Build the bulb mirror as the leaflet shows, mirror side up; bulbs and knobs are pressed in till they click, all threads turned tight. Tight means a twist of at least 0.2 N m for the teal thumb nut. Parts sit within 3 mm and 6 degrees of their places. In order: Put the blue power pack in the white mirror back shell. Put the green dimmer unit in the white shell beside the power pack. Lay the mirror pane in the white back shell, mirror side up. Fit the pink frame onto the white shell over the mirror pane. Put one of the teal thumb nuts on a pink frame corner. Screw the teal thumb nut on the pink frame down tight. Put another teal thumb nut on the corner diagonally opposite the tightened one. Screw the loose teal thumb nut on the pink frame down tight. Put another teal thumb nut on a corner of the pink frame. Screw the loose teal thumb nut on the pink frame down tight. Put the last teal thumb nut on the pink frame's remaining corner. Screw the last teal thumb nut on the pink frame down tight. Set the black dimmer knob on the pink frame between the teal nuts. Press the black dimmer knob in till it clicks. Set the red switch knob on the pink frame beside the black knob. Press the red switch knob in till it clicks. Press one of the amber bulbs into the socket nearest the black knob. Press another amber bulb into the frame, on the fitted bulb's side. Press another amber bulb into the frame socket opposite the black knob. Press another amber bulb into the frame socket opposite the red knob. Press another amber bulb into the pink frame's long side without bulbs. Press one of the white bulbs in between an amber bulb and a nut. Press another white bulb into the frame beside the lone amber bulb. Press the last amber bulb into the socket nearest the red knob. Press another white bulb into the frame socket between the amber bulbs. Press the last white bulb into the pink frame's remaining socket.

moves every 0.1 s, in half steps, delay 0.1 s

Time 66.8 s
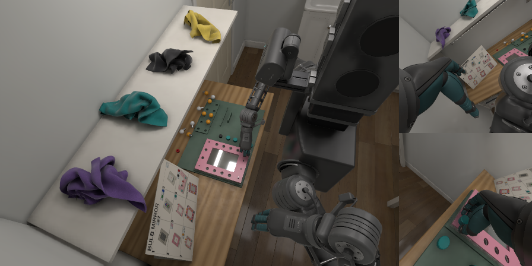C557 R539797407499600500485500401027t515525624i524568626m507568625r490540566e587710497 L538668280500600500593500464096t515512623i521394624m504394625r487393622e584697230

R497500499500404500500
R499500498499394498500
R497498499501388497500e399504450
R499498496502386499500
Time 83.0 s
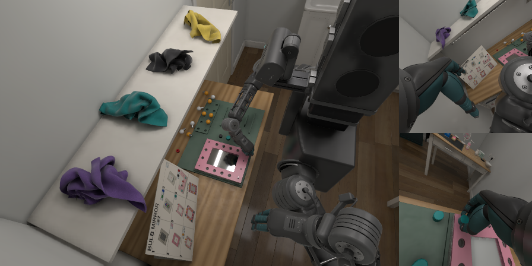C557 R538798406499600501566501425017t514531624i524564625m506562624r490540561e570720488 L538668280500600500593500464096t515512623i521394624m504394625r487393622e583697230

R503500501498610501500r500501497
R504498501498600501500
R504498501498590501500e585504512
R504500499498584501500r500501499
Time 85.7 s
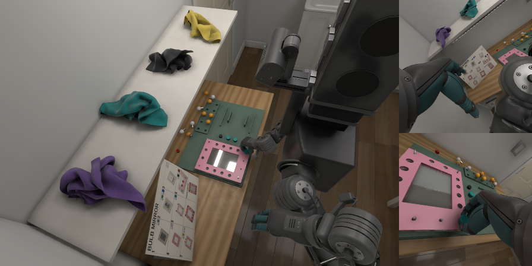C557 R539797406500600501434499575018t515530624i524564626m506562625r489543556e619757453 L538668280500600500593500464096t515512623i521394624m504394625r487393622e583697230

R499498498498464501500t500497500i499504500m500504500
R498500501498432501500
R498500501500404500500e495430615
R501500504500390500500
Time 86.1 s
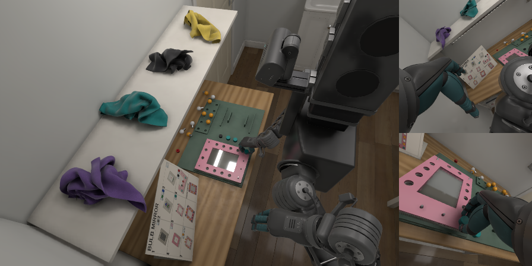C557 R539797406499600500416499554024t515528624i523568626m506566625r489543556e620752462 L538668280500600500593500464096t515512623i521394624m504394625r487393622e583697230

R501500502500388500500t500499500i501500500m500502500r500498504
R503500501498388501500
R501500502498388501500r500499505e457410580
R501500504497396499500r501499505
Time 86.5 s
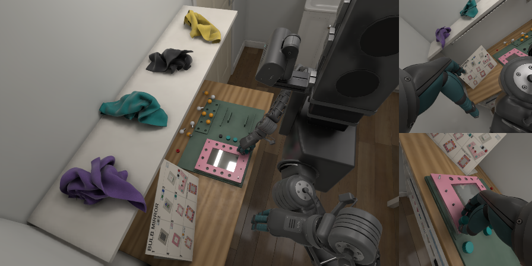C557 R539797406500600501403500477027t515526624i523568626m506568625r489541559e616734484 L538668280500600500593500464096t515512623i521394624m504394625r487393622e583697230

R497498503497406499500r501499505
R498498501497414499500
R496498501498418501500r500500502
R499500503500418500500
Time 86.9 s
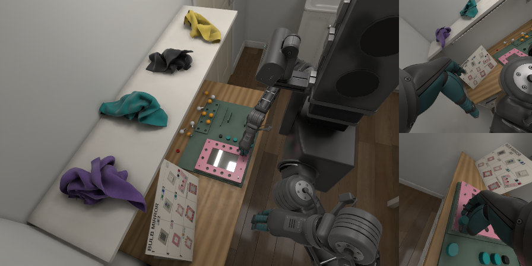C557 R539797406499600501446500416027t515526624i524568626m506568625r490540565e604721494 L538668280500600500593500464096t515512623i521394624m504394625r487393622e583697230

R498500501499416498500r500500501
R497500499499410498500
R497500499499404498500
R500500500499396498500
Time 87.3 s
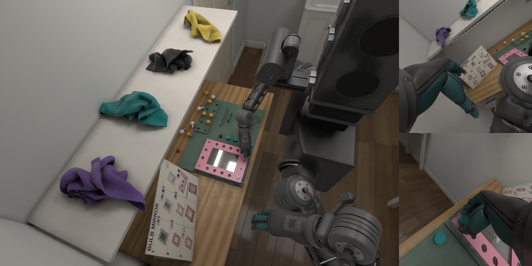C557 R538797406499600501506501400027t515526624i524568626m506568625r490540566e590718495 L538668280500600500593500464096t515512623i521394624m504394625r487393622e583697230

R500500500499390498500
R499500498500386500500e398510452
R499500498502384499500
R497500499502386499500
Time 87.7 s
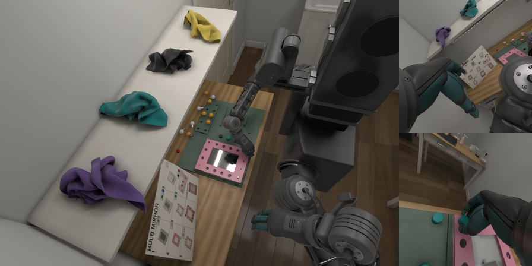C557 R538798406498600499575501434027t515526624i524568626m506568625r490540566e571720488 L538668280500600500593500464096t515512623i521394624m504394625r487393622e583697230

R499500498502386499500e409498437
R500500500502386499500
R500500500504400499500
R500500500504440499500
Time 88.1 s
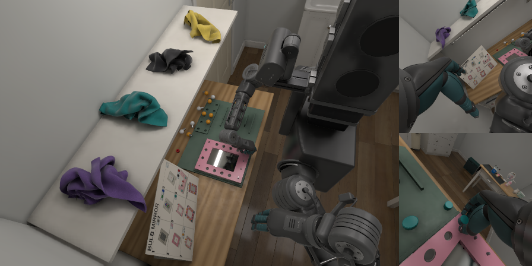C557 R538798406499600499600501509027t515526624i524568626m506568625r490540566e553720476 L538668280500600500593500464096t515512623i521394624m504394625r487393622e583697230

hold
hold
hold
hold
hold
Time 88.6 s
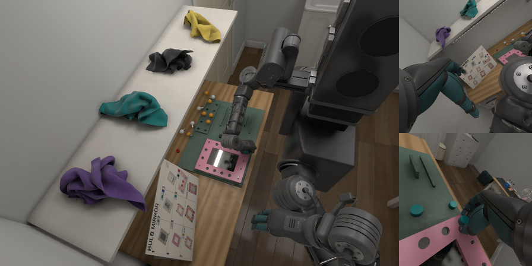C557 R538798406500600500597500525027t515526624i524568626m506568625r490540566e548719471 L538668280500600500593500464096t515512623i521394624m504394625r487393622e583697230

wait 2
R501502502t500505500i500493500m501495500
R501502502500506500500
R501500502500518500500t500505500i500493500m500495500
R500500500500536500500t501501499i500498499m500499499
R500500500500568500500t501507498i499496498m499496498r500500499e539502537
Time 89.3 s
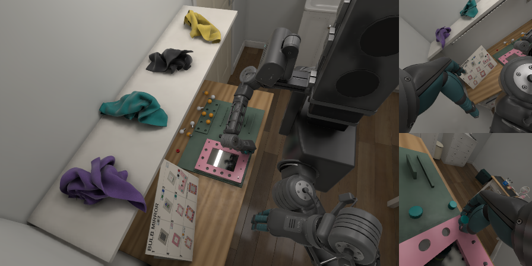C557 R538798406499600500598500520020t514529625i524563626m507565626r490540566e549720472 L538668280500600500593500464096t515512623i521394624m504394625r487393622e583697230

R500500500498596501500t502512496i499494497m500494497r500500497
R501500502498608501500t502515496i498492498m500493498
R501500502500612500500r500500497
R500498500500612500500r500500497e593492556
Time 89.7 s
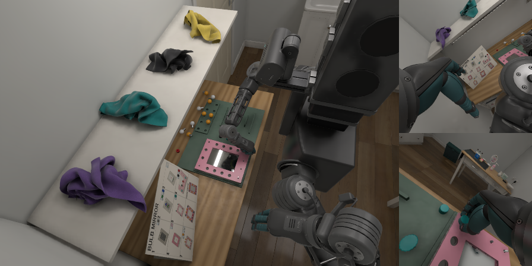C557 R538798406499600500591501459018t514530624i524562625m506564625r490540563e561721482 L538668280500600500593500464096t515512623i521394624m504394625r487393622e583697230

R500500500498612501500t503513496
R501500502498612501500r500500497
R501500502500612500500
R500498500501602502500m499493497r500501497
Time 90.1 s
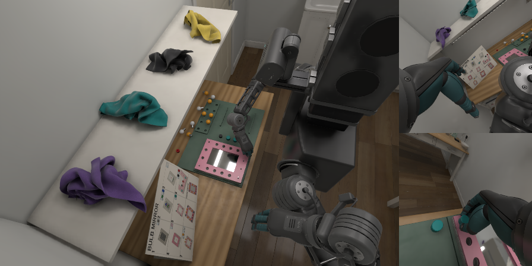C557 R539798406500600500533500406017t514531624i524563626m507564625r490540560e581719492 L538668280500600500593500464096t515512623i521394624m504394625r487393622e583697230

R500498500499592503500e585502512
R500500500499586503500
R500500500501584502500r500501499
R502498499500580500500
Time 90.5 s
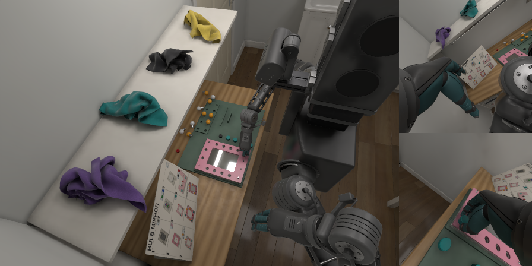C557 R539798406500600500464500407017t515531624i524563626m506564625r490541557e598719495 L538668280500600500593500464096t515512623i521394624m504394625r487393622e583697230

R502500499500584500500
R500500500500590500500i499491497r499501499
R500498500500596500500
R500498500502604499500
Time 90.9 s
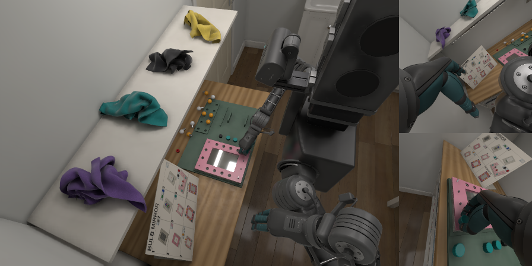C557 R539798406500600500417500444017t515531624i524563626m506564625r490542556e611726491 L538668280500600500593500464096t515512623i521394624m504394625r487393622e583697230

R500500500503610501500
R499498498503614501500e529594398
R500498500502614499500
R499498498502614499500
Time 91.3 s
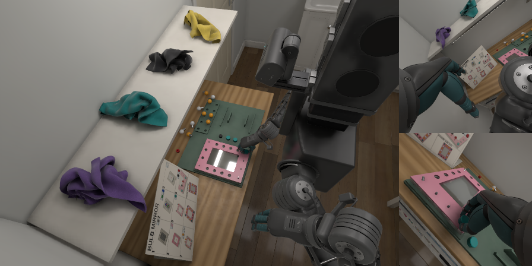C557 R539798406499600499400499507017t515531624i524562626m506563625r489543556e620743474 L538668280500600500593500464096t515512623i521394624m504394625r487393622e583697230

R501498497502600499500e497572375
R501498497501560497500t501513496m501495498
hold
hold
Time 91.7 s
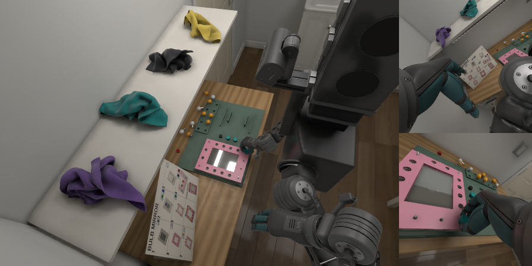C557 R539798406499600500434500575017t514531624i524562626m506563625r489543556e621757452 L538668280500600500593500464096t515512623i521394624m504394625r487393622e583697230

hold
R502498499500498500500t501508498i498495498m500497499
R502498499500494500500t500502500i500499500m500499500
R502498499500482500500t500498500i500501500m500501500
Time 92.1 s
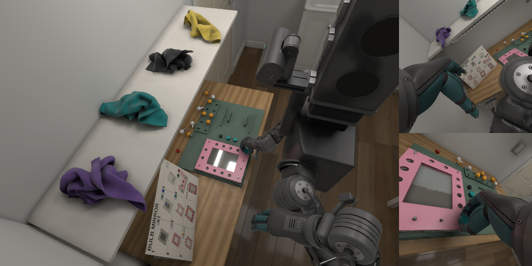C557 R539798406499600500434500575018t514531624i524563626m507564625r489543556e621757452 L538668280500600500593500464096t515512623i521394624m504394625r487393622e583697230

R500498500500464500500t500496500i500503500m500503500
R500500500500432500500
R500500500500404500500e493430615
R501500504500390500500i500503500r500499502
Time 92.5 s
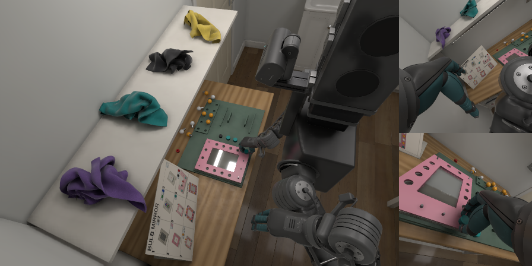C557 R539798406500600501411499546024t514527624i525566626m506567625r489543556e621752461 L538668280500600500593500464096t515512623i521394624m504394625r487393622e583697230

R501500502498386501500r500499505
R502500499497386499500i499501500m500501500r501499505
R501500502497390499500r501499506
R499500503498398501500r500499505
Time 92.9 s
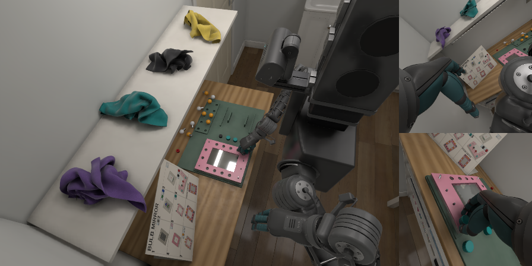C557 R539798406500600501406500467026t514527624i524568626m506568625r490541561e617734484 L538668280500600500593500464096t515512623i521394624m504394625r487393622e583697230

R499498503498406501500r500499504
R496498501497412499500t501499500e429450534
R496500501497416499500
R496500501497416499500
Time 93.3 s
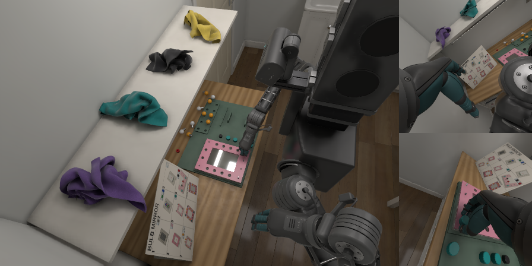C557 R539798407499600501447500415027t515526624i524568626m506568625r490540565e605722494 L538668280500600500593500464096t515512623i521394624m504394625r487393622e583697230

R498500501499412498500r500500501
R497500499500406500500
R497500499499400498500
R499500498499392498500
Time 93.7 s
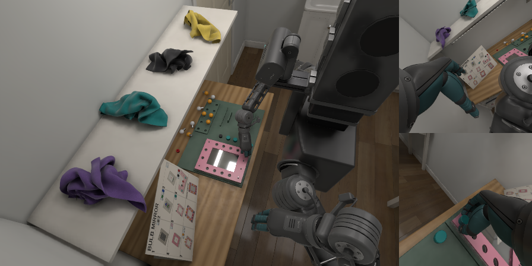C557 R539798407499600501508501400027t515526624i524568626m506568625r490540566e590718494 L538668280500600500593500464096t515512623i521394624m504394625r487393622e583697230

R497498499499388498500
R499500498499386498500
R499500498502386499500e397506446
R499500498502386499500
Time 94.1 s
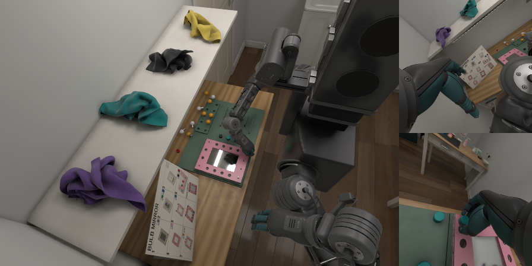C557 R539798407499600499577500437027t515526624i524568626m506568625r490540566e571721487 L538668280500600500593500464096t515512623i521394624m504394625r487393622e583697230

R497498499502386499500
R499498498502386499500e417492436
R499500498502406499500
R498500501502450499500
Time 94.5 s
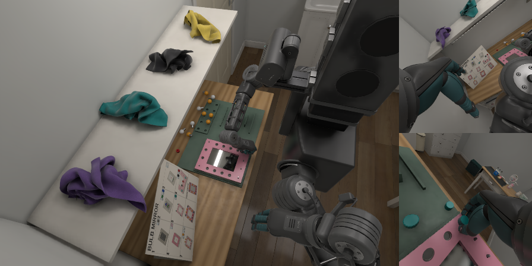C557 R538798406499600499599501513027t515526624i524568626m506568625r490540566e553721475 L538668280500600500593500464096t515512623i521394624m504394625r487393622e583697230

R500500500
R500500500502498499500
hold
R500500500
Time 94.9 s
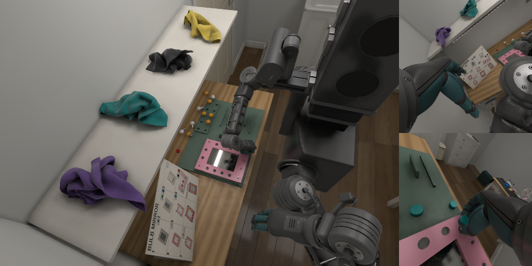C557 R538798406499600500597501525027t515526624i524568626m506568625r490540566e549720471 L538668280500600500593500464096t515512623i521394624m504394625r487393622e583697230

Rt500504500i500494500m500495500
R500500500500504500500
R500500500500512500500i500494499m500495500
R500500500500524500500t500499500i500499499m500495500
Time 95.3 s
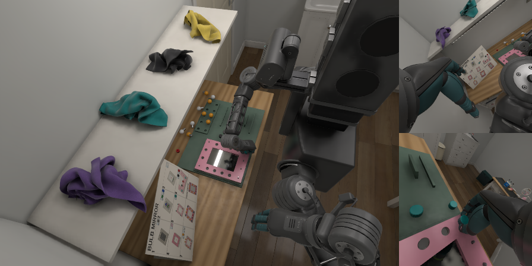C557 R538798406500600500597500524021t515528624i524564626m507564625r490540566e549720471 L538668280500600500593500464096t515512623i521394624m504394625r487393622e583697230

R500500500500546500500t500503499i500496499m500498499
R498500501500580500500t501510498i499494499m499496498r500500497
R498500501500602500500t502515496i499492498m499494497e571504555
R499500503500612500500r500500497
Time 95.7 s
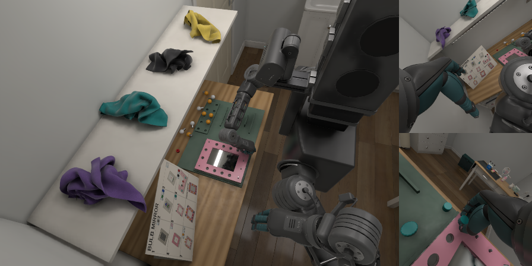C557 R538798406500600500598500480019t515529624i524562626m506563625r490540565e555722476 L538668280500600500593500464096t515512623i521394624m504394625r487393622e583697230

R500500500498612501500i498492498m500492497r500500497
R501500502499612503500r500500497e596490554
R501500502501612502500r500500497
R501500502500612500500r500501497
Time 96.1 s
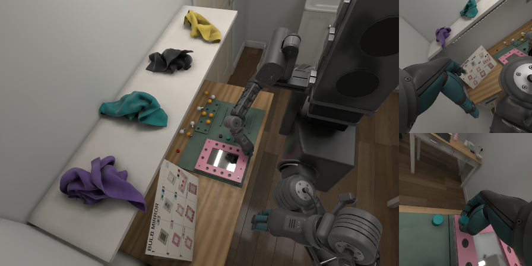C557 R539798406500600501553501415018t515530624i524562626m506563625r490540561e573721488 L538668280500600500593500464096t515512623i521394624m504394625r487393622e583697230

R501500502498608501500
R501498502499598503500r500501497
R503498501501590502500e582504509
R500500500500584500500
